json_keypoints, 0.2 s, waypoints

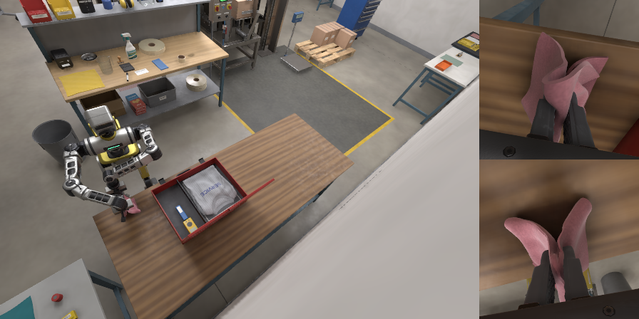R 505 -66 93, -26 -1 -96, 4 -100 0, 11. L 416 -69 92, 26 1 -97, -5 100 0, 10. Base. Camera 1281 107 1512, -45 39 -80, 51 85 13
{"right": {"points": [536.4, -64.4, 208.6, 504.0, -50.3, 92.9, 505.4, -81.0, 92.8]}, "left": {"points": [384.6, -70.1, 208.3, 415.2, -53.6, 92.4, 416.7, -84.0, 92.5]}, "base": [0.0, 0.0, 0.000]}

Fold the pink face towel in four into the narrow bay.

{"right": {"points": [536.5, -64.4, 229.5, 504.1, -52.6, 113.9, 505.3, -78.6, 113.8]}, "left": {"points": [384.7, -70.2, 229.3, 415.4, -56.0, 113.4, 416.6, -81.5, 113.5]}, "base": [0.1, 0.0, 0.000]}
